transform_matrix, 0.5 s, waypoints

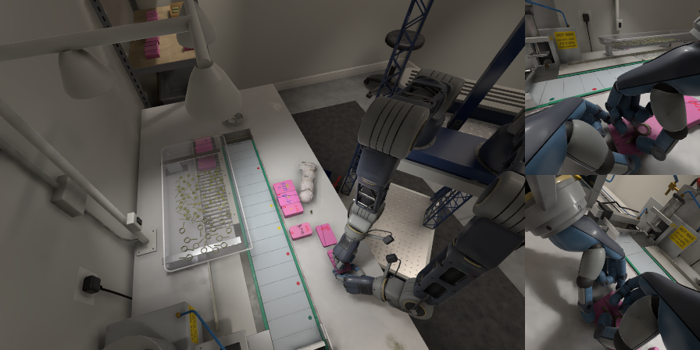R 629 -160 15, 9 23 -97, 92 -40 -1, 7, tips 15 25 90, 15 53 92, 5 37 62, -8 34 55. L 647 -160 12, -50 -50 -71, -71 71 0, 33, tips 13 -7 105, 13 -67 106, 5 -37 61, -8 -34 55. Camera 966 -238 839, -51 -33 -79, -49 87 -5
right matrix: 0.389 0.917 0.093 0.629 0.888 -0.400 0.227 -0.160 0.245 -0.006 -0.969 0.015; gripper: 0.007; thumb: 0.015 0.025 0.090; index: 0.015 0.053 0.092; middle: 0.005 0.037 0.062; ring: -0.008 0.034 0.055
left matrix: -0.501 -0.706 -0.501 0.647 -0.502 0.708 -0.496 -0.160 0.705 0.003 -0.709 0.012; gripper: 0.033; thumb: 0.013 -0.007 0.105; index: 0.013 -0.067 0.106; middle: 0.005 -0.037 0.061; ring: -0.008 -0.034 0.055

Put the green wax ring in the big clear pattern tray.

right matrix: 0.389 0.917 0.093 0.628 0.888 -0.400 0.227 -0.160 0.245 -0.006 -0.969 0.015; gripper: 0.008
left gripper: 0.014; thumb: 0.015 -0.030 0.102; index: 0.015 -0.047 0.101; middle: 0.005 -0.037 0.055; ring: -0.008 -0.034 0.050
